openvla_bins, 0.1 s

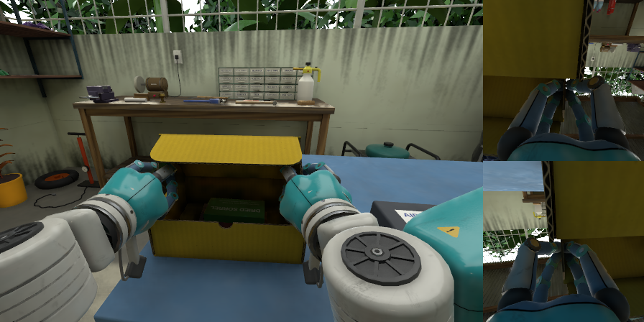R 88 27 346, -3 -29 96, -70 -68 -23, 3, tips 0 -11 118, 4 0 122, 0 6 122, -10 0 122. L -125 25 356, 12 -29 95, -70 66 29, 8, tips 0 14 119, 5 0 123, 0 -7 123, -10 0 123. Base. Head 0 22. Camera 276, 0 -93 -38

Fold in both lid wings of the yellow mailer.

128 128 128 128 128 128 0 128 127 129 128 128 128 128 128 128 128 128 128 127 127 128 131 130 128 24 128 129 128 129 128 128 128 127 128 127 128 128 128 128 128 128 128
